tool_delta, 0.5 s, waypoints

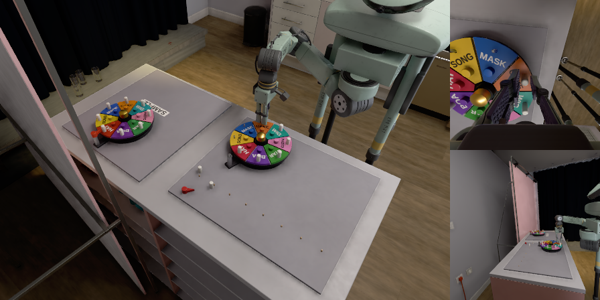R 141 772 912, 0 100 0, 54 0 84, 20. Base. Camera 855, -1 72 69, 100 1 0

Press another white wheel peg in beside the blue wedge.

R501494479500500500503 B500500500
